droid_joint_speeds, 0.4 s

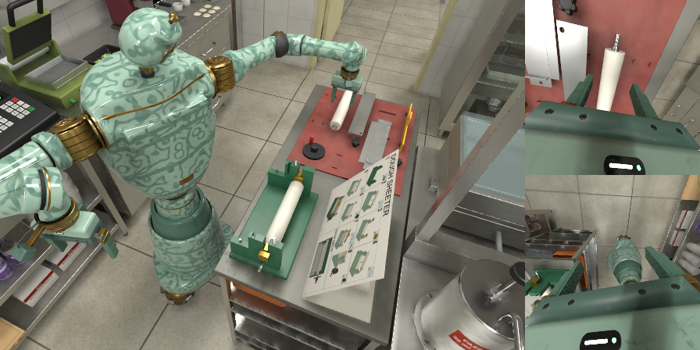R joints 121 77 -86 121 -126 142 -137, 359 -357 1140, 0 0 -100, -77 -64 0, 110. L joints 107 100 -95 80 126 -115 -51, 299 683 1000, -1 -1 -100, -93 -37 1, 66. Torso joints 319. Base. Camera 866 -313 1780, -47 46 -75, 68 73 1

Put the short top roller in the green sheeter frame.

[0.01, 0.00, 0.00, 0.00, 0.00, 0.01, 0.00, 0.00, -0.05, 0.00, -0.08, -0.02, -0.07, 0.18, -0.05, 0.40, -0.001, 0.000, 0.000, 0.000]
